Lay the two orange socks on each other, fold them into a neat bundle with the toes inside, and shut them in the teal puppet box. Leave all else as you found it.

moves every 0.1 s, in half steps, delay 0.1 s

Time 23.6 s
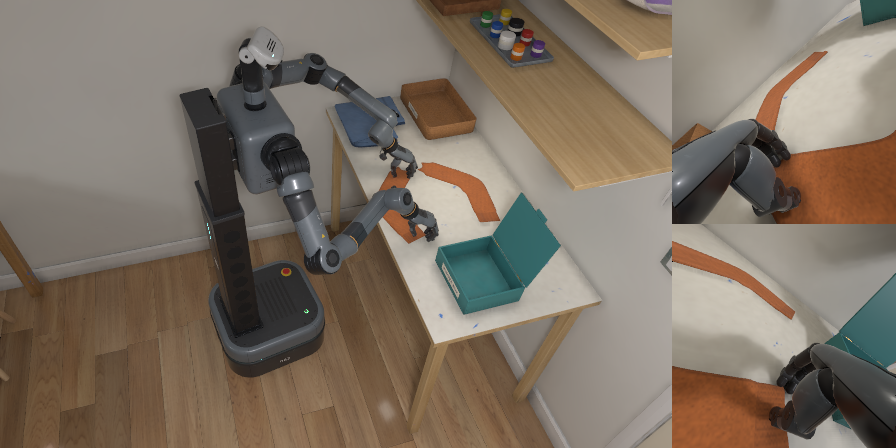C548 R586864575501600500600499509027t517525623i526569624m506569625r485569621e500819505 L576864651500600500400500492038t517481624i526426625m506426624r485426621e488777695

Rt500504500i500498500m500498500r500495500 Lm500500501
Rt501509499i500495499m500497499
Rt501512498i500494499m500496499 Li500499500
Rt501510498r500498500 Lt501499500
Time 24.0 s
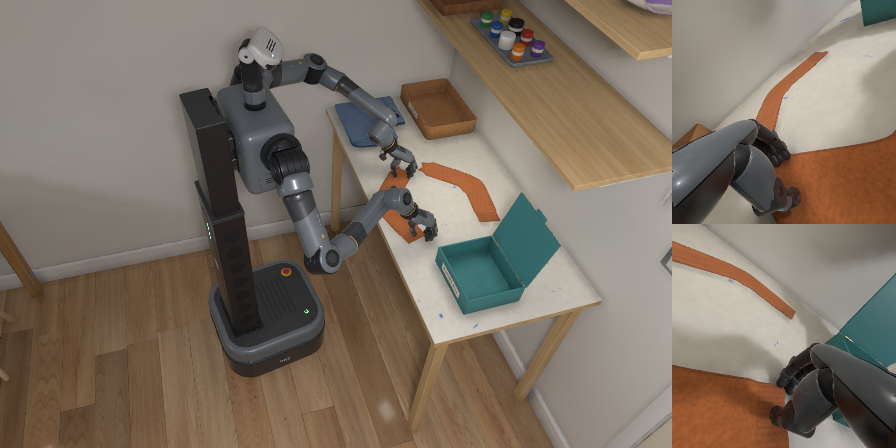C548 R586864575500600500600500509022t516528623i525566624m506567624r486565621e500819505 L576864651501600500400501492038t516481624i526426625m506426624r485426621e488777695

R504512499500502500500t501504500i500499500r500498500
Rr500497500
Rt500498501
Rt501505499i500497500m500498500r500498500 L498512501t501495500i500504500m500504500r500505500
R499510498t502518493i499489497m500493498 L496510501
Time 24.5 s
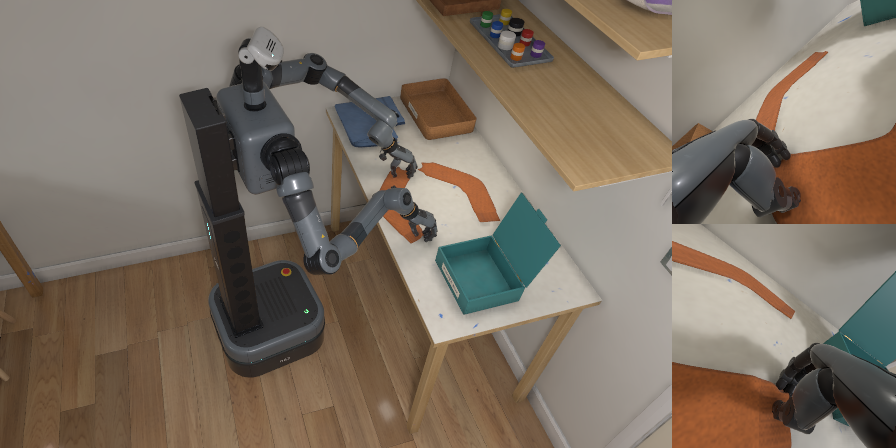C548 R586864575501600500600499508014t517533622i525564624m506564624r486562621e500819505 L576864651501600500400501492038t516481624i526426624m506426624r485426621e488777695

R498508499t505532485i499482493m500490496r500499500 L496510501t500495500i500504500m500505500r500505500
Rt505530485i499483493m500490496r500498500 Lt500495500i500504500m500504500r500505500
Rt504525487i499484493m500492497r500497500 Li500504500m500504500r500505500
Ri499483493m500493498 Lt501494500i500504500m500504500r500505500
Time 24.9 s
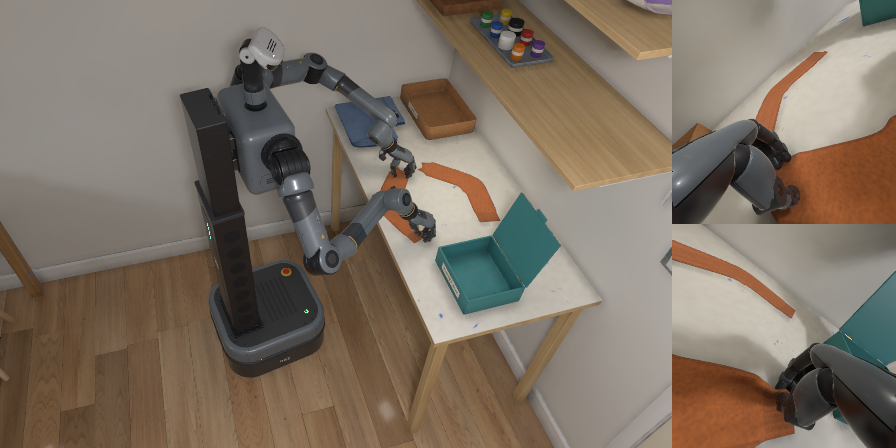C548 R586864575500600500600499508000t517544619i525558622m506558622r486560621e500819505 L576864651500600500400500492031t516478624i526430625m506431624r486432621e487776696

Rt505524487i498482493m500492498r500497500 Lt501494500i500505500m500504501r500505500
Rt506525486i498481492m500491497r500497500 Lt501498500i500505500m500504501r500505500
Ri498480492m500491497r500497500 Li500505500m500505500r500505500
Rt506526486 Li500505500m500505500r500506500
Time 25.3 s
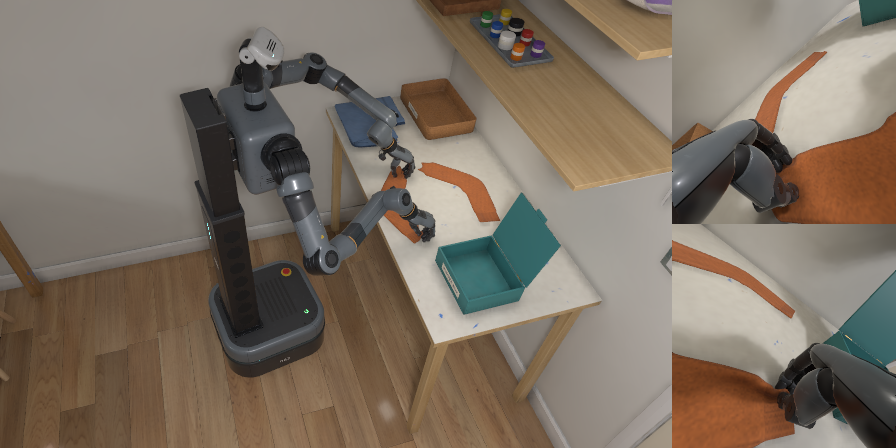C548 R586864575501600500600499508000t516545619i525558623m506556623r487556621e499819505 L576863651500600499400500492024t516476624i525436625m506436625r486438621e487776696

Ri498480491m500491496r500498500 Li500505500m500505500r500506500
Rt506527485i498479491m500491496r500498500 Li500505500m500505500r501506500
Rt506528485m500490496 Li499505500m500505500r501506500
Rt506528484 Li499506500m500505500r501506500
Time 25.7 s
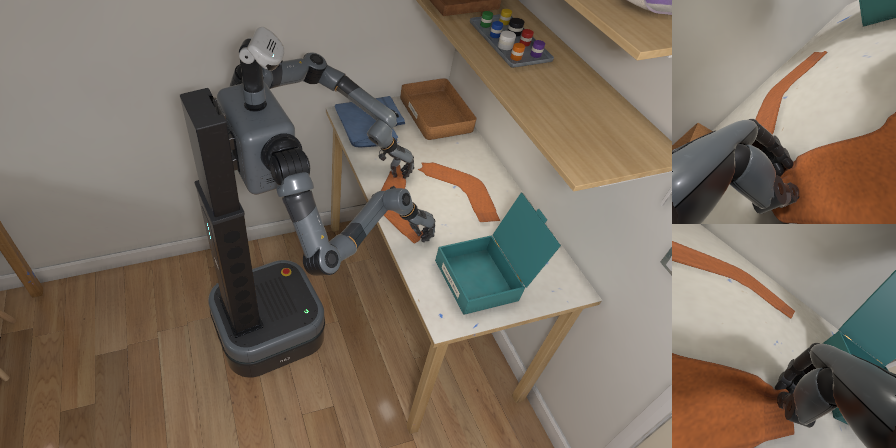C548 R586864575501600500600499508000t516545619i524558623m506555623r487554621e499819505 L576864651500600500400500492019t516477624i525441625m506442624r487445621e487776696

Ri498478490r500499500 Li499506500m500505500r500506499
R500508500t507529483m500489495r500498500 Li499507499m500505500
L499510502i499507498m500505500
Ri498477490 Lm500505500
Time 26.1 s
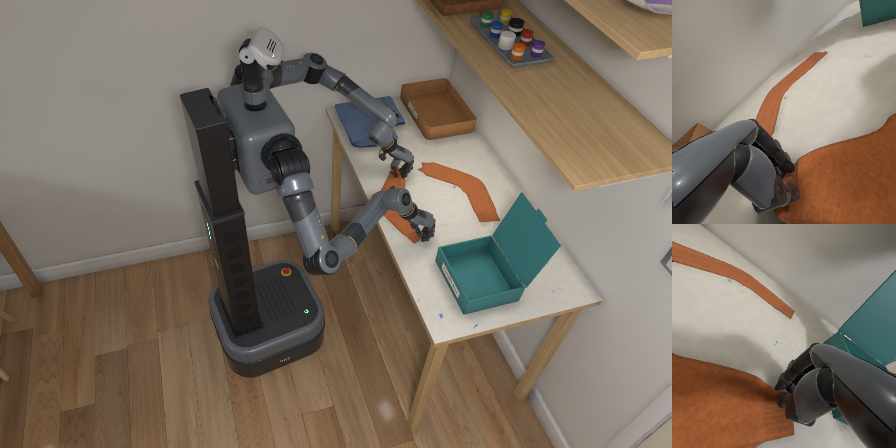C548 R586864575501600500600499508000t515545620i524557624m506555624r487552621e499819505 L576864651500600499400500492013t516477624i524448625m506448624r487452621e487776696

R500506500 L499508502t501483497i499506498m500502499
R500504500t507530483 L501504502t503468490i499513494m500505496
R502492501499498502500i498477489m500489495r500499500 L501496502502498499500t506456480i498521489m500509494
R505472503499494502500t507531482 L502482501502494499500t505462481i498521489m500510495
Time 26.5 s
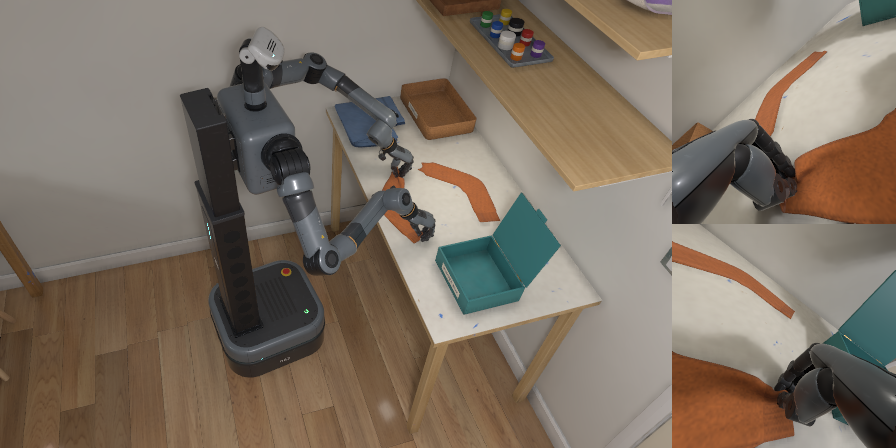C548 R586864575501600500600499508000t515545620i524557624m506554624r487551621e499819505 L576864651500600500400500492000t517467623i523454623m506452623r487453621e487776696

R512450507500490500500i498476488m500488494r500499500e524480490 L505466503500490500500i498521488m500511494
R525438513500486500500e538476495 L507454502500488500500t506464481m500513494
R540436521500484500500e550478508 L509450503500486500500t506463480m500514493
R557436529500484500500e563478520 L517448507500484500500
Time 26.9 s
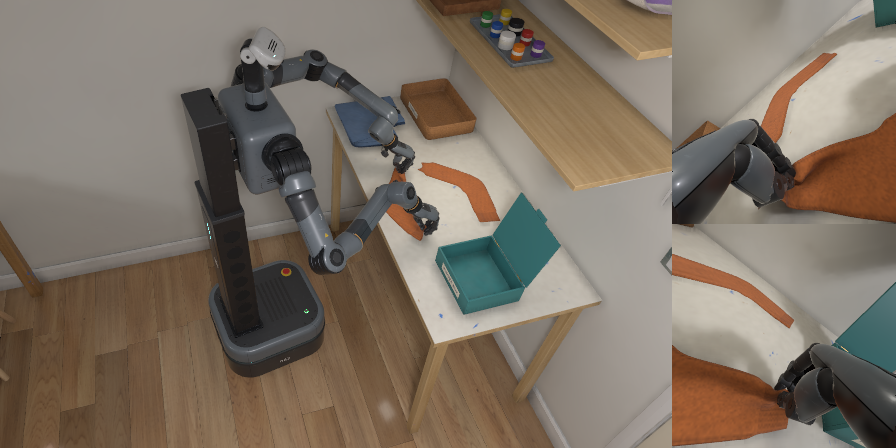C548 R589855577500600500599500515000t515545620i524557625m506554624r487550621e504816504 L576857651500600500401500485000t516463622i523455623m506451624r487453621e487773697

R571440535500482500500 L526444511500482500500
R581446538502480499500 L533444513500480500500
R584450541502480499500 L536446514501480502500
R586454543502482499500 L540450515501480502500
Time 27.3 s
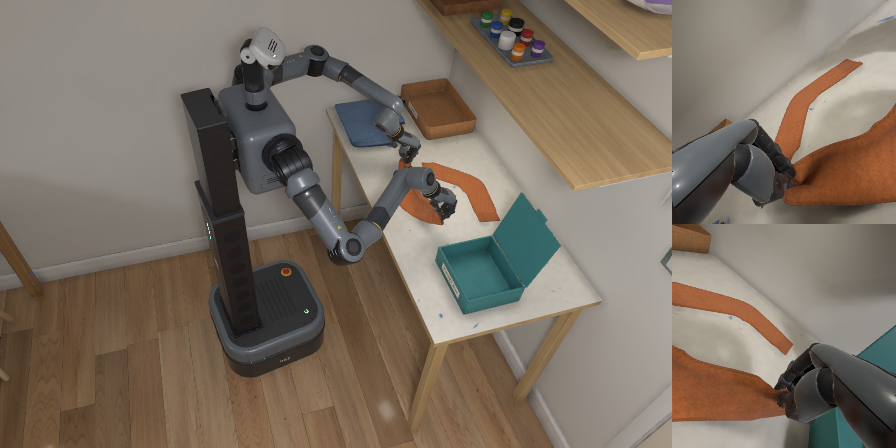C548 R603842584500600500596500528000t515545620i524557625m506554624r487550621e519811510 L582846654500600500404500472000t515463622i523455623m506450625r487453621e489768696

R588460542502482499500 L545456518500480500500
R589464544502480499500 L550458518500480500500
R586468543502480499500 L548462519500482500500
R584472541501482498500 L548464519502484499500
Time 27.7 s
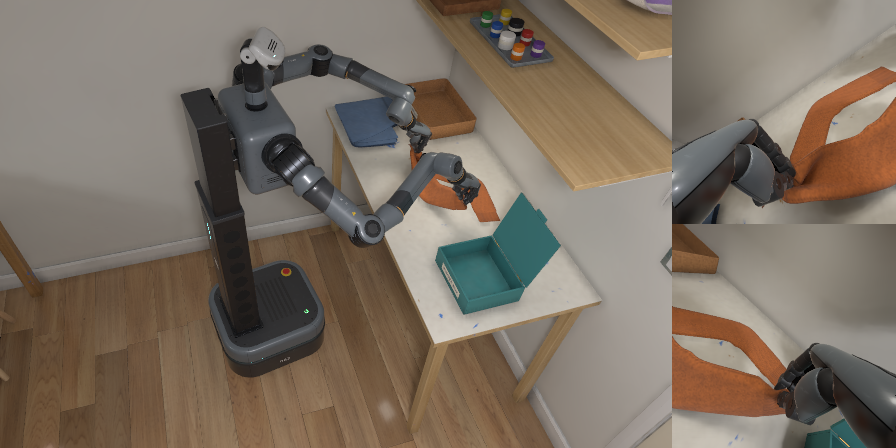C548 R622834594499600500591501542000t515545620i524557625m506554624r487550621e534804524 L591835658500600500409500458000t515463622i523455623m506450625r487453621e494765690

R576476537501484498500 L545470518502484499500
R569480535502486499500 L542474514499484498500
R562486531502488499500 L536480514500486500500
R554488527501490498500 L531482513500488500500
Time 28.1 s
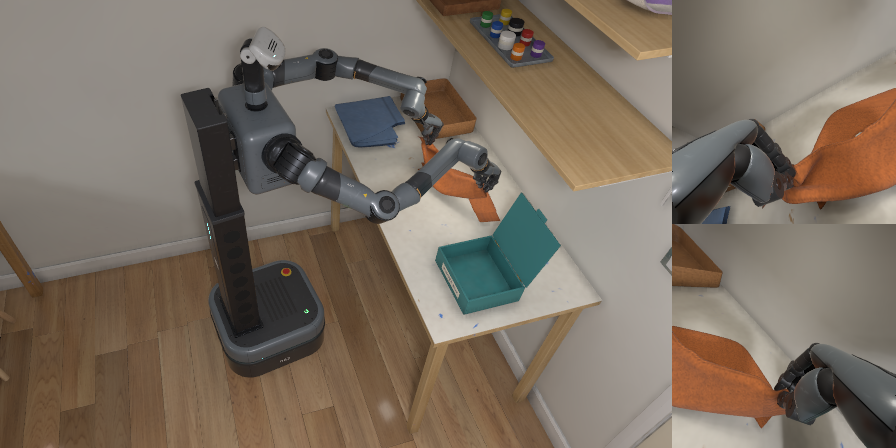C548 R639828603499600500584501553000t515546620i524557625m506554624r487550621e544794540 L601828661500600500415500447000t515463622i523455623m506450625r487453621e499764681

R539492519499492498500 L524486509502492499500
R519496509
hold
L498500501499500498500
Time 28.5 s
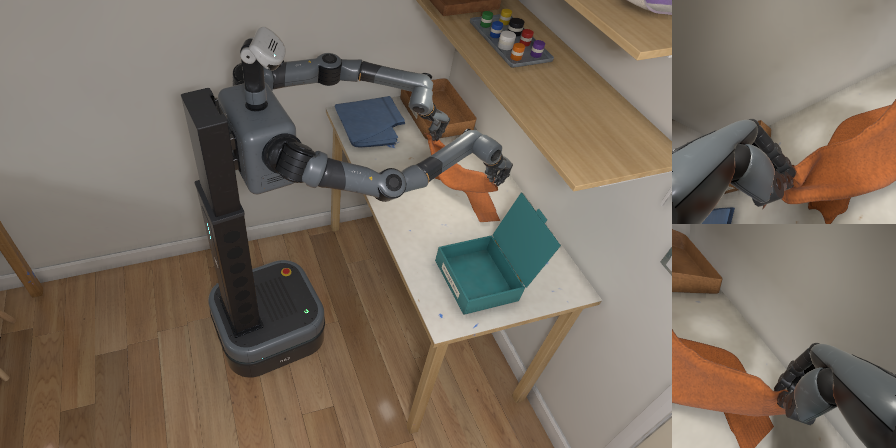C548 R647825607499600500581501559000t515546620i524557625m506554624r487550621e549786552 L606826664499600500419500442000t515463622i523455623m506450625r487453621e501763674

hold
hold
hold
hold
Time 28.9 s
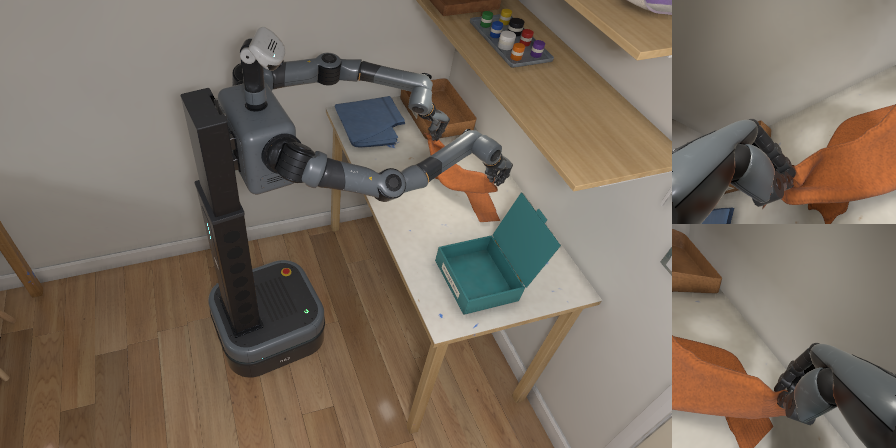C548 R647826607500600500581500558000t515546620i524557625m506554624r487550621e548786552 L606826664500600500419500442000t515463622i523455623m506450625r487453621e501763675

hold
hold
hold
B503500500
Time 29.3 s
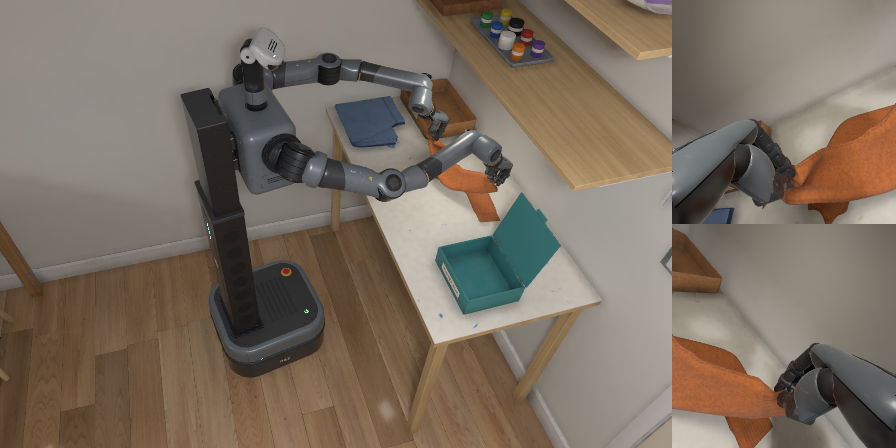C548 R647826607500600500581500558000t515546620i524557625m506554624r487550621e548786552 L606826664500600500419500442000t515463622i523455623m506450625r487453621e501764675

B513500500
B527500500
B539500501
R510510505 B547500502
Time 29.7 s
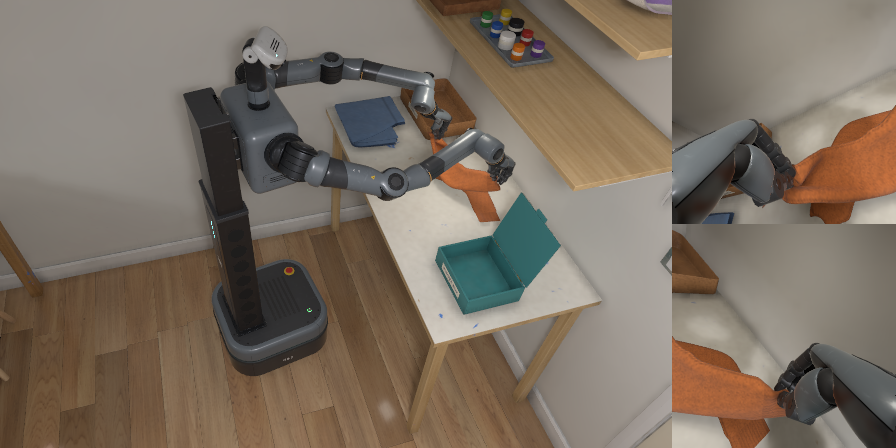C548 R651824608500600500581500558000t515546620i524557625m506554624r487550621e553786554 L610824665501600500419501442000t515463622i523455623m506450625r487453621e506763677

B550500502
B548500502
B541500501
B530500501
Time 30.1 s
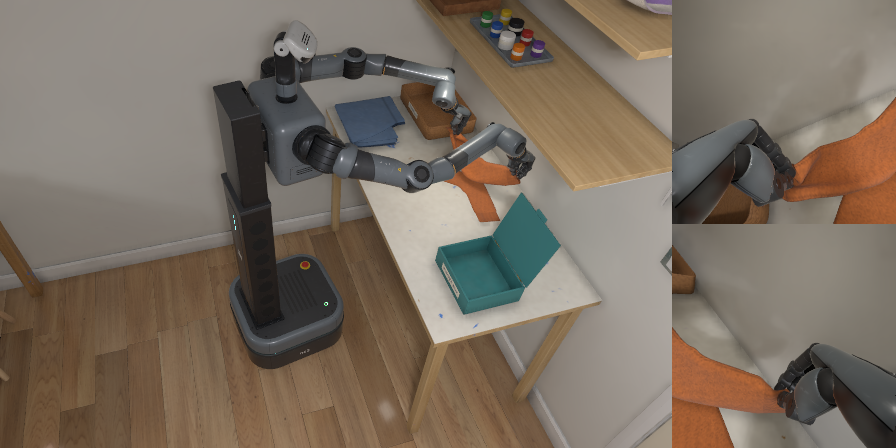C548 R672826619500600500581501558000t515546620i524557625m506554624r487550621e572786563 L630826675500600500419500442000t515463622i523455623m506450625r487453621e525764686

B518500500
hold
hold
hold
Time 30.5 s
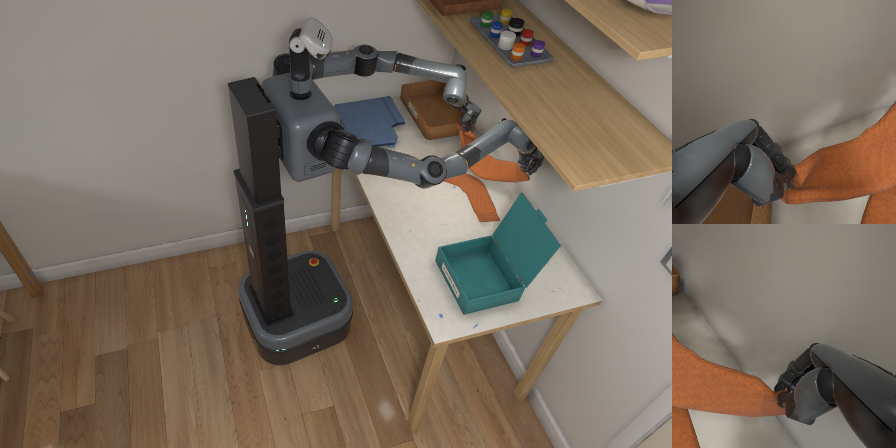C548 R680827623499600500581501559000t515546620i524557625m506554624r487550621e580786568 L638826680500600500419500441000t515463622i523455623m506450625r487453621e533764690

hold
hold
hold
hold
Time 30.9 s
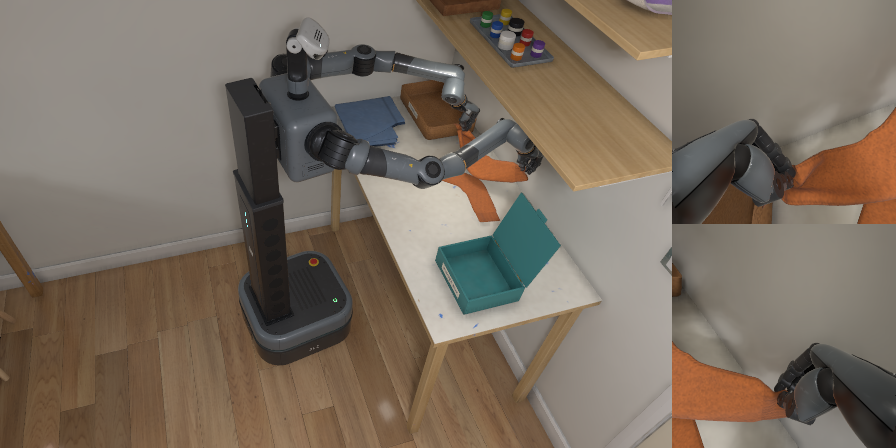C548 R679826623500600500581500559000t515546620i524557625m506554624r487550621e580786567 L637826679500600500419500441000t515463622i523455623m506450625r487453621e533764690

hold
hold
hold
hold
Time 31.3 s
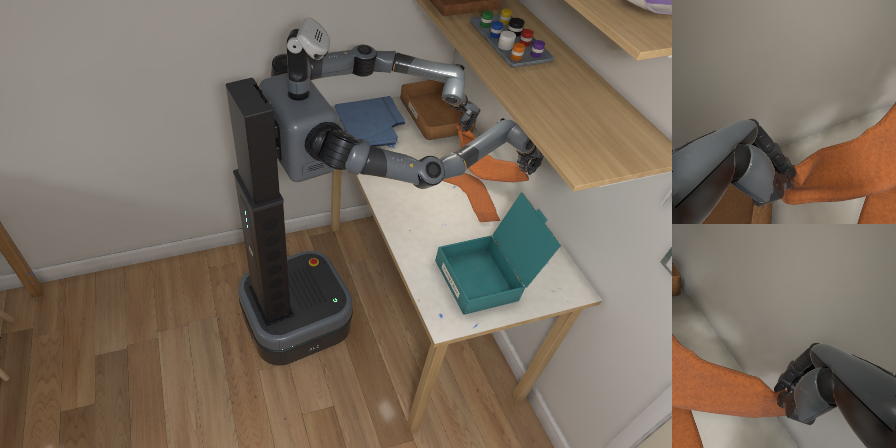C548 R679826622500600500581500558000t515546620i524557625m506554624r487550621e580786567 L637825679500600500419500442000t515463622i523455623m506450625r487453621e533764690

hold
hold
hold
hold
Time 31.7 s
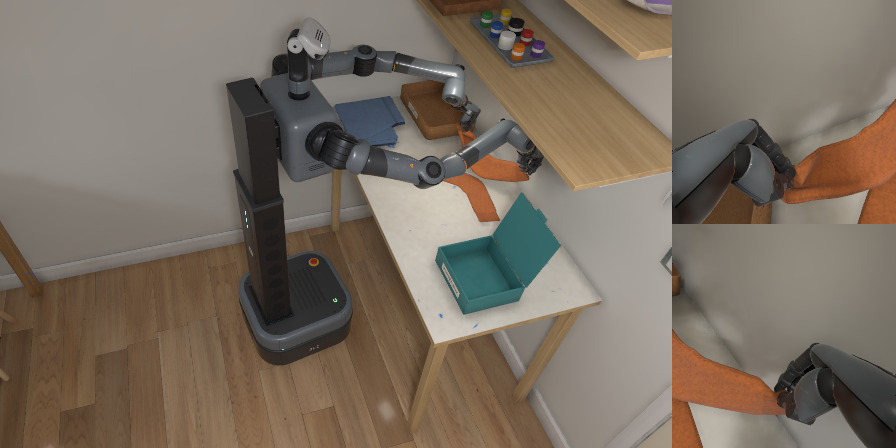C548 R679826622500600500581500558000t515546620i524557625m506554624r487550621e580786567 L638826679500600500419500442000t515463622i523455623m506450625r487453621e533764690

hold
hold
hold
hold
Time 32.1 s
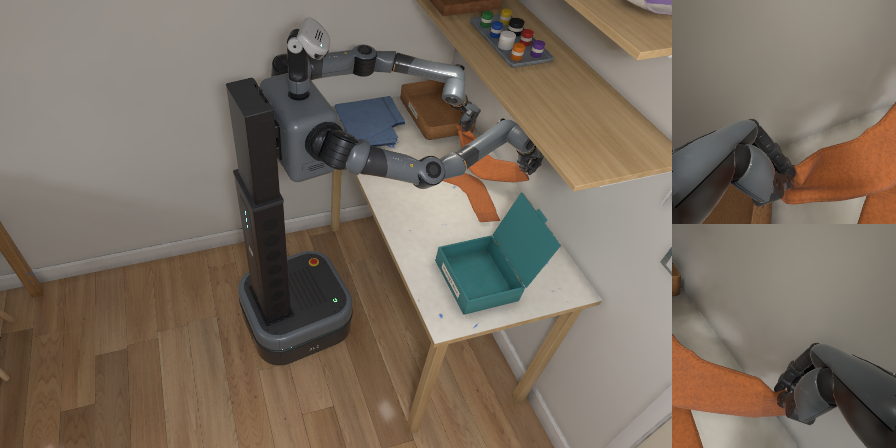C548 R679826622500600500581500558000t515546620i524557625m506554624r487550621e580786567 L638826679500600500419500442000t515463622i523455623m506450625r487453621e533764690

hold
hold
hold
hold
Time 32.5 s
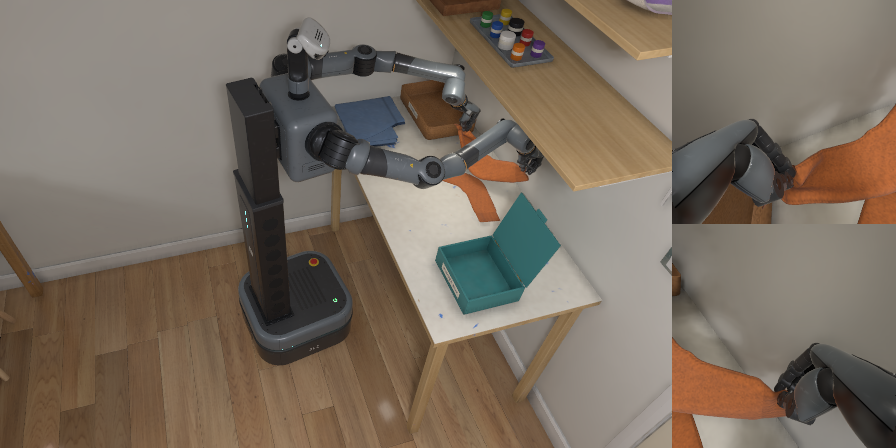C548 R679826622500600500581500558000t515546620i524557625m506554624r487550621e580786567 L637826679500600500419500442000t515463622i523455623m506450625r487453621e533764690

hold
hold
hold
hold
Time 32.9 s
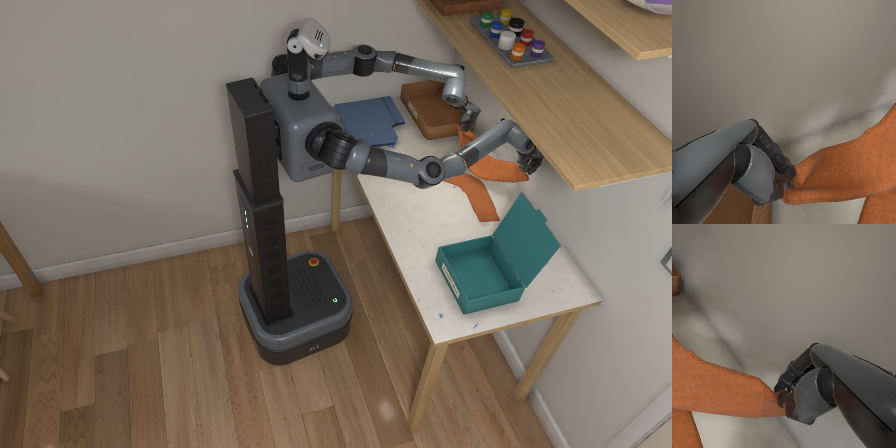C548 R679826622500600500581500558000t515546620i524557625m506554624r487550621e580786567 L637826679500600500419500442000t515463622i523455623m506450625r487453621e533764690

hold
hold
hold
hold
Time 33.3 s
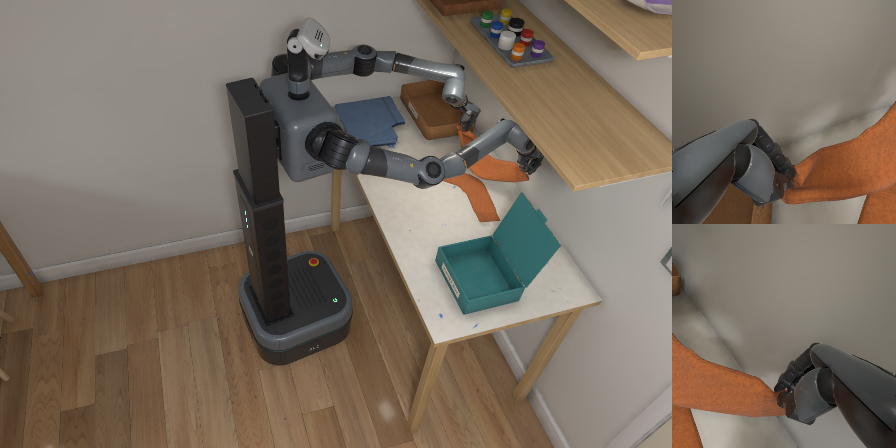C548 R679826622500600500581500558000t515546620i524557625m506554624r487550621e580786567 L637826679500600500419500442000t515463622i523455623m506450625r487453621e533764690

hold
R507524504506500492500 L505522503507500489500
R512548507513500481500 L507546504516498478500
R499560498516500476500 L497560497519498473500
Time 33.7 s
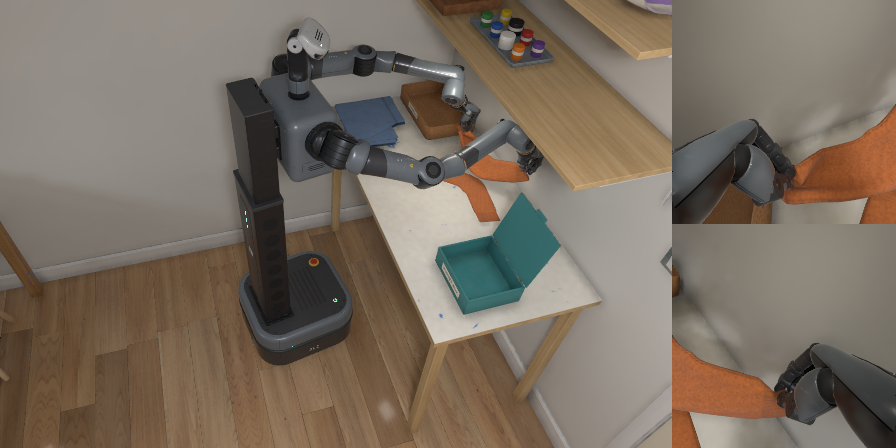C548 R679827623502600502581497558000t515546620i524557625m506554624r487550621e580787567 L638827679503600502419504442000t515463622i523455623m506450625r487453621e533764690

R483560484515500474500 L483560486520500471500
R466556471515500474500 L468556478522500470500
R454554466517500474500 L455552470522500468500
R445548458517500474500 L445546465522500468500e505498484
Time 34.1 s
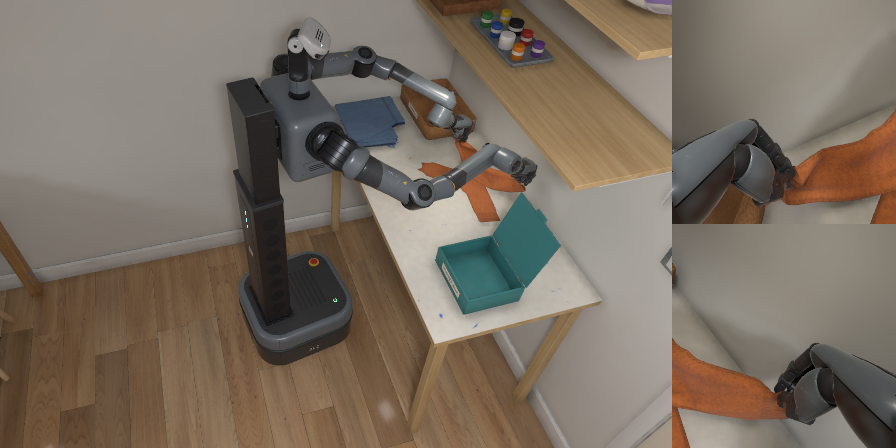C548 R677840621519597513579476557000t515546620i524557625m506554624r487550621e571803555 L636840678523596518423529444000t515462622i523455623m506450625r487453621e532766692

R439546452518500476500 L438544462522500468500e514494462
R436542448518500476500 L436542461520498471500e516500449
R438542448516498476500 L434542462520498471500
R441538451514498477500 L439538464519498473500
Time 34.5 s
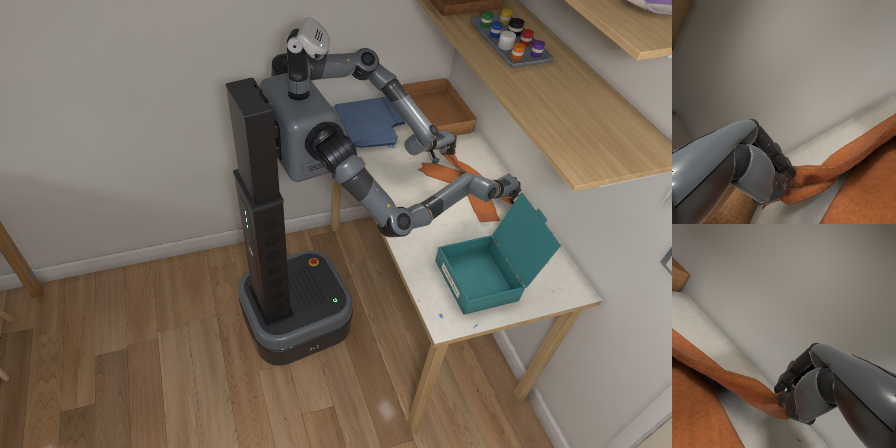C548 R665850611536589527572455552000t515546620i524557625m506554624r487550621e554817539 L624850670544584532432555451000t515462622i523455623m506450625r487453621e534766686

R445538458513500481500 L444536467516498476500e504540453
R458534467507500489500 L454532474510500486500e504522453
R469530474 L463528482
R483518484 L479516492500498500500
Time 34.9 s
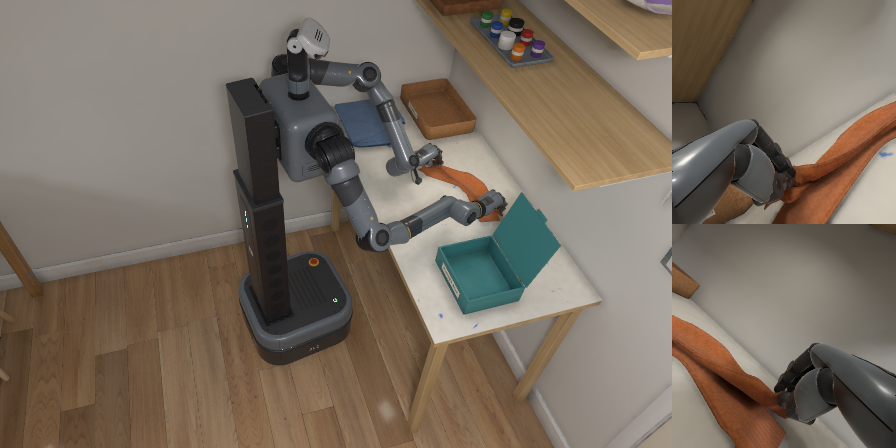C548 R655857602547581535565441548000t515546620i524557625m506554624r487550621e539823531 L613857663557571541442570459000t515462622i523455623m506450626r487453621e536773676

R493508492 L491506497
hold
hold
R500500500 L500500500
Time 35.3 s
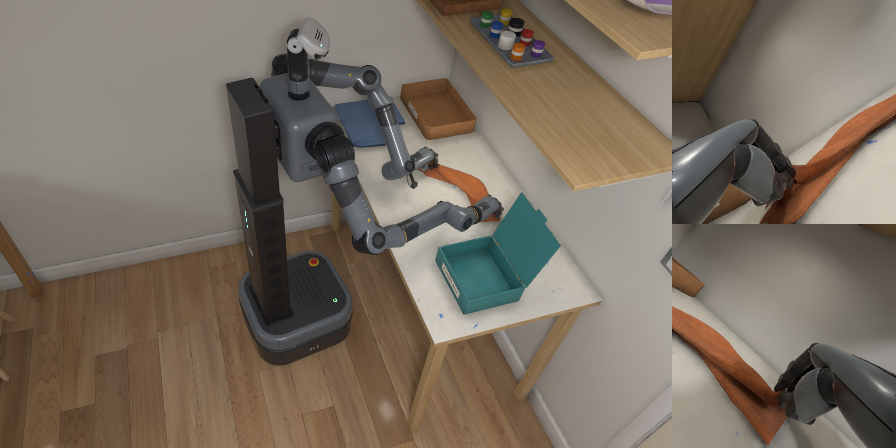C548 R652860600547581535565441548000t515546620i524557625m506554624r487550621e536823529 L610859662557571542443571458000t515462622i523455623m506450626r487453621e536774674

hold
Lt507465482r500499500
L499498502t505474488i499511494m500508494r500495501
L498494501t503493498i501492501m500495498r499492500
L500490500t502508502i502482502m500488499r499484500
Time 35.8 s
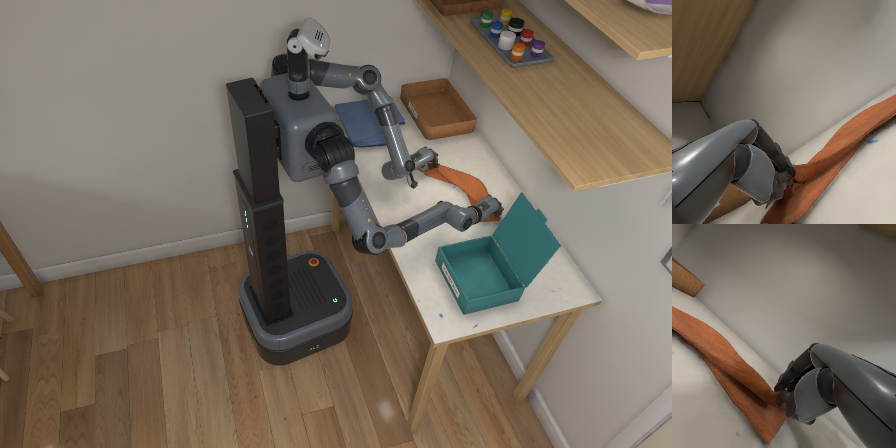C548 R652860600547581535565441548000t515546620i524557625m506554624r487550621e536823529 L610859662557571542443570458000t515461622i523454623m506449625r487450621e536773674

Ri498476489 L500488500t502512502i502482502m500487499r499486500
R500498500t506520489i499484492m500493496r500503500 L498484499t501514502i501486500m500489500
R500494500t503500499i500497498m500503499r499508500 L495478497t500506501i501494500m500495500
R500490500t502485503i501507500m500510500r499514500 L492468494m500499500
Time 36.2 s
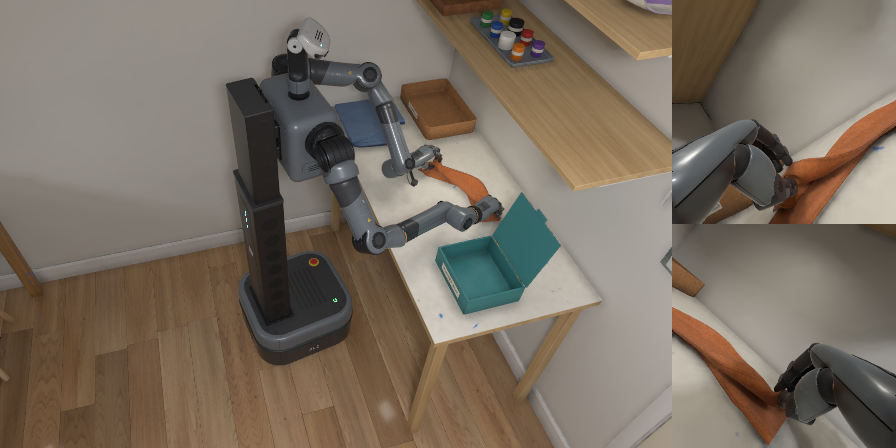C548 R652860600547581535565441548000t515545620i524557624m506554624r487551621e536823529 L609856662557571542443571458020t517472623i525435625m506434624r486435621e536771675

R498488501t502482504i501509501m500511501r499509499 L489460493t500502500i500498500m500499500r500497500
R498482499t502482503i501508500m500510501r499508500 L491456499t500505500i500495500m500495500r499494500
R495476497t500492501i500504500m500504500 L492456507
R493468496t500499500i500501500m500501500 L486454521495502510500
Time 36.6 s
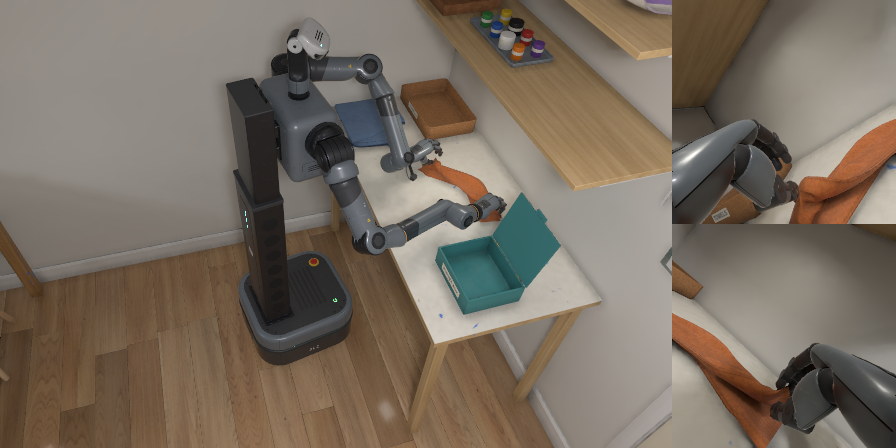C548 R652856599547581535565441548022t517527624i525566625m506566624r486564621e536823528 L607848661557571541443570458028t517475624i526431625m506431624r485431621e536764677

R489462499t500499500i500502500m500501500r500503500 L476452532488504522500e486408542
R483452514t500494500i501507500m500507500r499508500 L468456545482506531500e473398556
R476446532501502502500t500491500i501509500m500509500r499509500 L461464552479506534500
R463456564499516511500 L457472557480506536500
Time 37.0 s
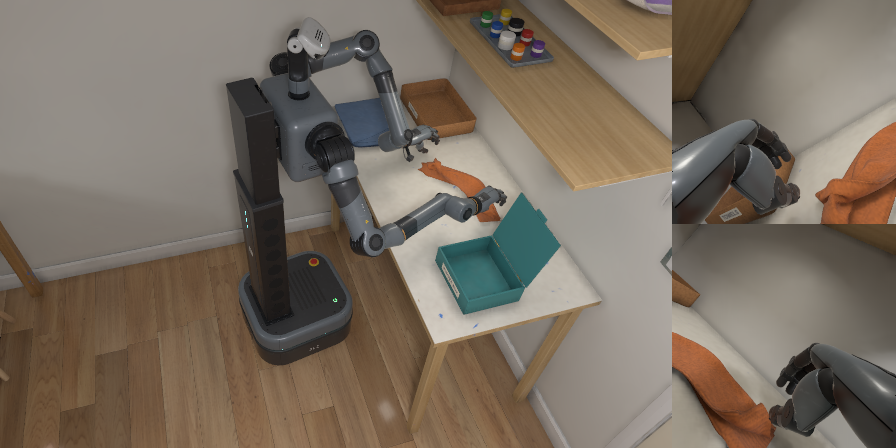C548 R649847600547581535566441547030t517524624i526570625m506570624r485570621e534822526 L601838668545583532431555454032t517477624i526429625m506429624r485429621e533747686

R451472586498532521500i500503500 L456478560480508536500
R443486599496546528500e461566660 L454484562480506536500
R437494609495552533500r500501500e487536642 L456488560481506533500
R437500614496554535500e521506602 L460492554482506531500
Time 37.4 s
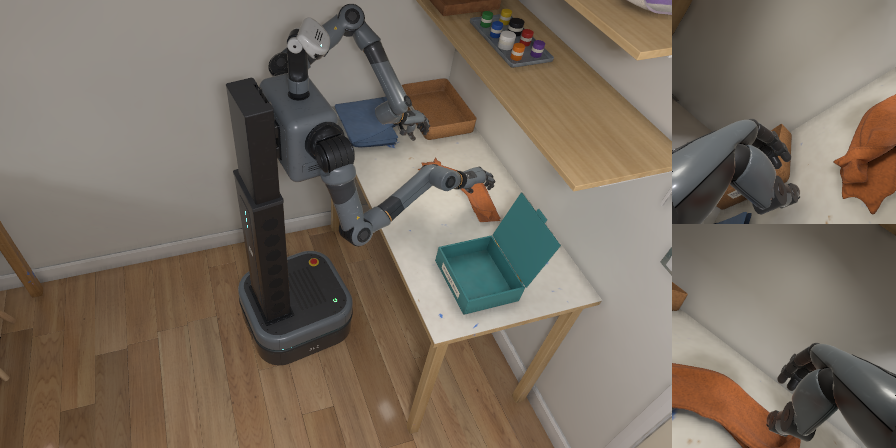C548 R638842618540589522584455529040t517518624i526575625m506575624r485575621e526835549 L590835680523596516417528451032t517477624i526429625m506429624r485429621e520732703

R438504611496554535500e553486576 L465494548482506531500
R439508609496554535500e571474574 L469496541485504527500
R442512606495552533500e577464581 L475498535487504521500
R446512598497548530500e570456585 L486498521493502511500
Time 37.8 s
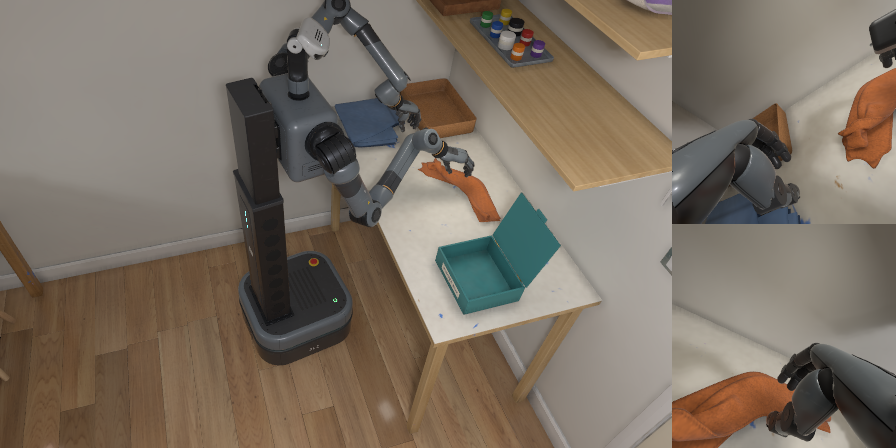C548 R623842641522597507597478492041t517518624i526575625m506575624r485575621e535833569 L581834689503600503412504452032t517477624i526429625m506429624r485429621e507727713

R450512589496546528500e554452588 L495500510497500505500
R454510577497540526500e530454591 L500500500
R464510561498532521500e514460579
R478506538500518513500e506474546
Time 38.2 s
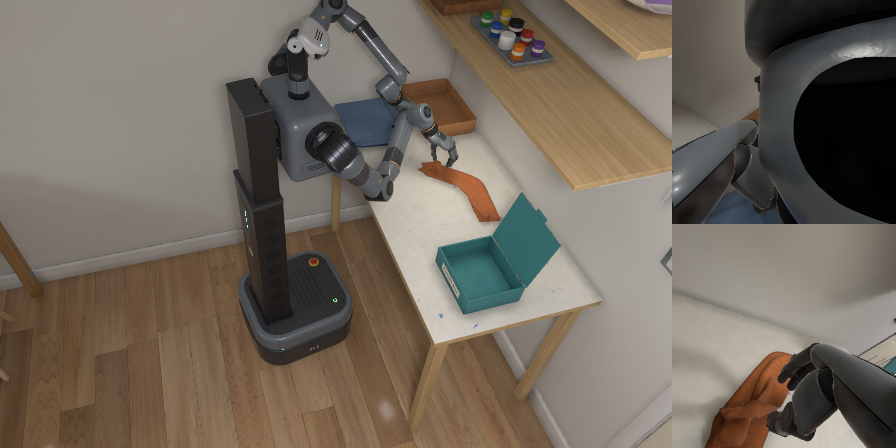C548 R612845659504600500592496462041t517518624i526575625m506575624r485575621e546824588 L580834691500600500412500453032t517477624i526429625m506429624r485429621e504726715

Re502492514
R499500498501500502500
hold
hold
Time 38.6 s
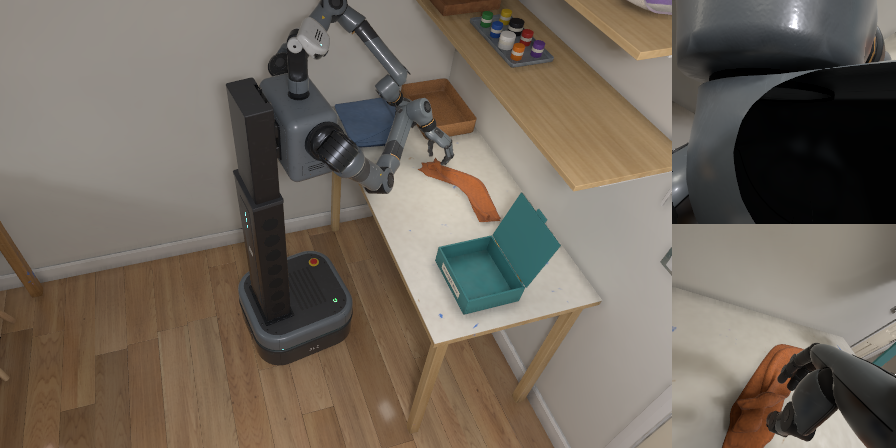C548 R610846662500600500590500457041t517518624i526575625m506575624r485575621e546821594 L580834691500600500412500453032t517477624i526429625m506429624r485429621e504726715

hold
R502498501500482500500t500503500i500499500r500498500 L490498503500516500500
R507498502500464500500t500511498i500494499m500497499 L483498505500532500500
R509498501502454499500t500503500i500498500m500499500e520508450 L479496506500542500500e454508535
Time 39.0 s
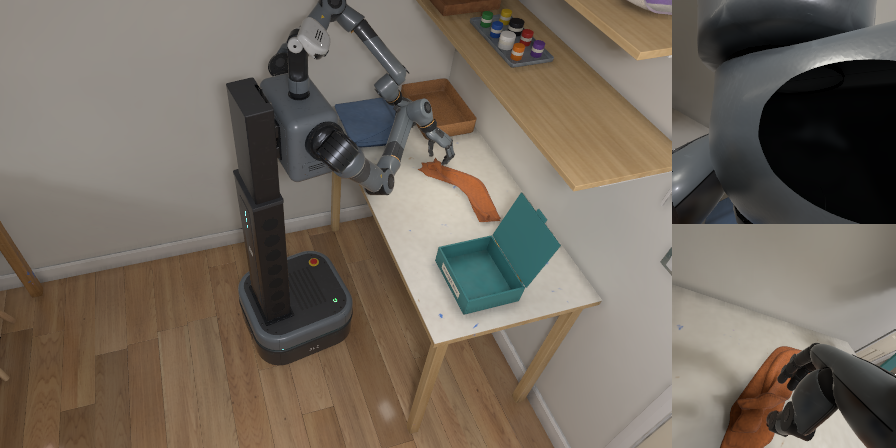C548 R610846662500600500594500465039t517520624i526574625m506575624r485575621e547821593 L579833691500600500408500460032t517477624i526429625m506429624r485429621e503726716

R511498501502448499500t501511498i500494499m500496499e538498434 L475496508500548500500e443520547
R511498503502444499500t500496501i500502501m500499501e536494434 L476498510498550501500e439526548
R511498503502444501500 L476498510498550501500e443528540
R509500501501452502500 L480496508500544500500e452522529
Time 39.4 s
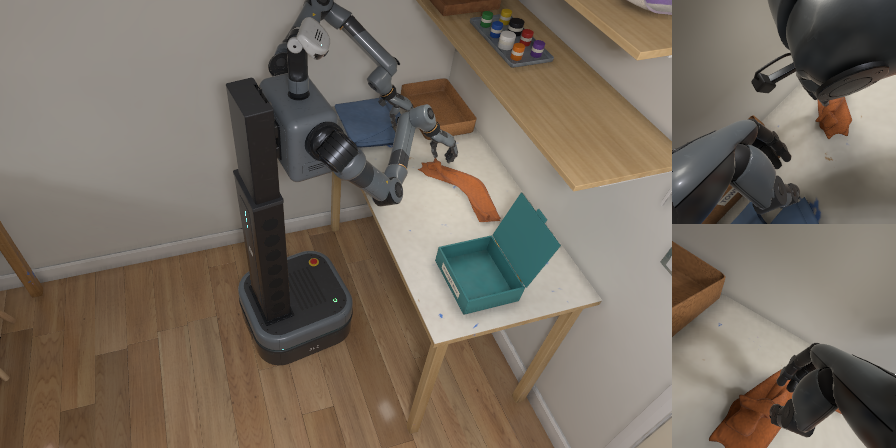C548 R612846663500600500600500504030t517526623i526571625m506572624r485574621e553821581 L574833692499600500400499494032t517477624i526429625m506429624r485429621e492729724

R509498501500460500500i500501500 L483496507499536498500e461524524
R506498500502476499500 L490498503499520498500e476518516
Rt500499500 Le490508507
R499502498
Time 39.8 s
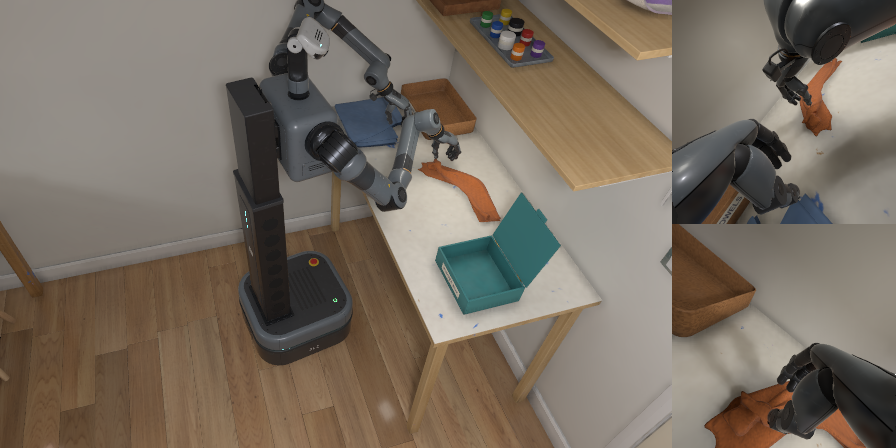C548 R614846663500600500596500528035t517521624i526573625m506573625r485574621e555821574 L571832693501600500401500515032t517477624i526429625m506429624r485429621e483734729

L500500500
hold
hold
R500516500t500501500i500499500m500499500r500495500
R499532498t501511498i499493499m500496499
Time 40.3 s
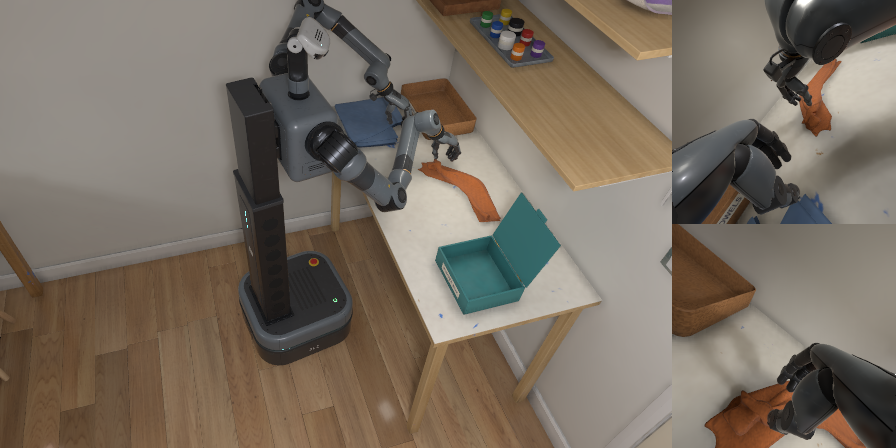C548 R614846663500600500596500528036t517521624i526573625m506573625r485574621e555821574 L571832693500600500401500515032t517477624i526429625m506429624r485429621e483734730

R499542496t500503500i500497500m500497500r500498500
R499542498t500508498i500495499m500497499r500499500
R499538498t501520494i499489497m500493498
R499528498t500503500i500497500m500499500
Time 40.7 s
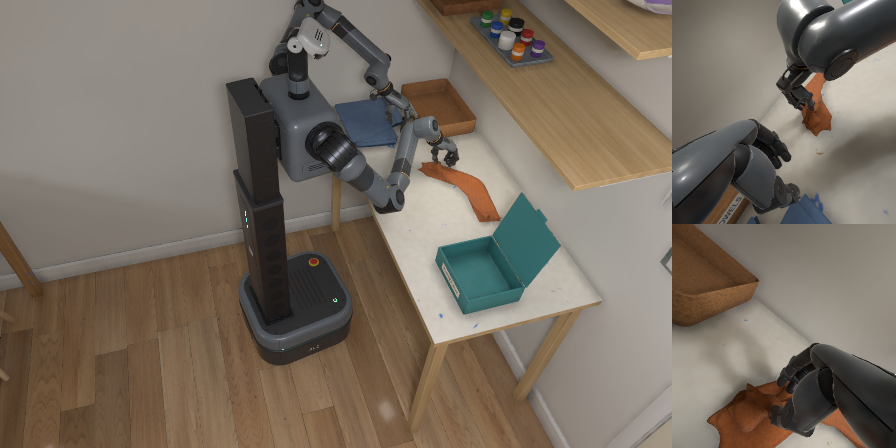C548 R614854662500600500596500528026t517527623i525569625m506569624r485570621e553823573 L571832693500600500401500515032t517477624i526429625m506429624r485429621e483734730

R499516498t500493502i500503501
hold
hold
hold
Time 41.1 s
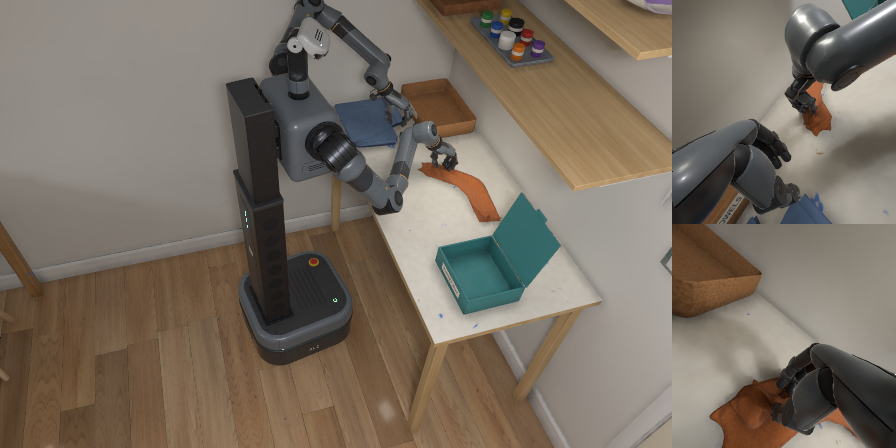C548 R614858662500600500596500528023t517528623i525567624m506568624r485569621e552823572 L571832693500600500401500515032t517477624i526429625m506429624r485429621e483734730

Ri500501500
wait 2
R498502499t500504500i500496500m500497500r500496500
R496504499m500495500r500495500
R496504499t500504500i500496500r500495500
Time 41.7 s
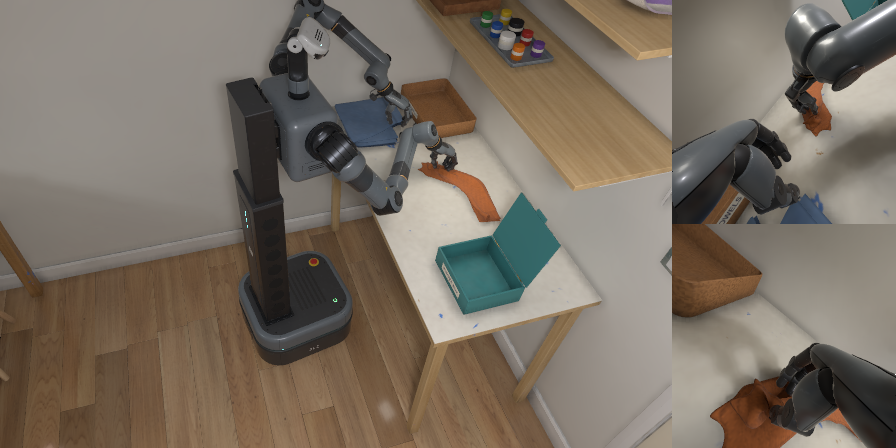C548 R613858662500600500596500528023t517527623i525567625m506567624r486567621e552823572 L571832693500600500401500515032t517477624i526429625m506429624r485429621e483734730

Rt500504500i500495500m500495500r500495500
Rm500495500r500495500
Rt500503500i500495500m500495500r500495500
Rt500504500i500495500m500495500r500495500
